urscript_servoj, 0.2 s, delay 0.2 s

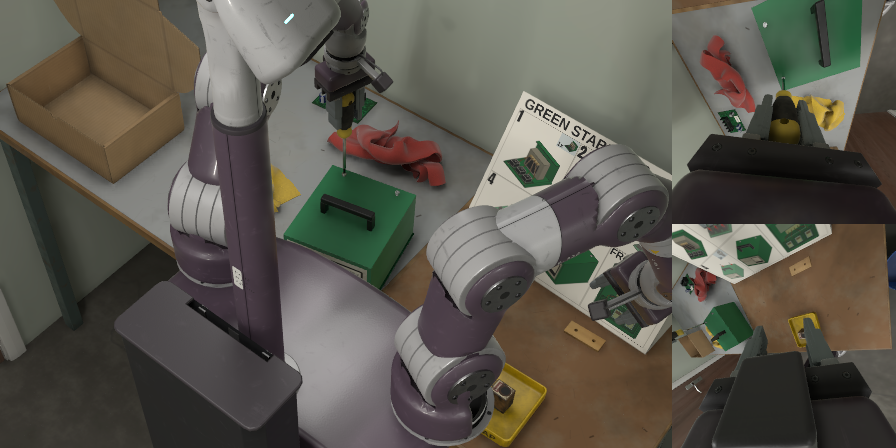R joints 27 9 58 85 53 38 -59, 428 -255 1099, 27 41 -87, -17 -87 -47, 54. L joints 16 34 27 79 0 39 57, 492 311 1093, 1 0 -100, -96 29 -1, 33. Torso joints 901. Base. Camera -529 -502 2313, 51 41 -76, 63 -78 0
servoj([0.4796, 0.1484, 1.0036, 1.4857, 0.9246, 0.6662, -1.0252]) # right
rq_move(109) # right
servoj([0.2794, 0.5935, 0.4686, 1.3797, 0.0057, 0.6882, 0.9897]) # left
rq_move(166) # left
set_torso([0.901])
set_base([0.000, 0.000, 0.0000])

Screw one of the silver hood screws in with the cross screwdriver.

servoj([0.2742, 0.6019, 0.4620, 1.3688, -0.0019, 0.6956, 1.9190]) # left
rq_move(255) # left
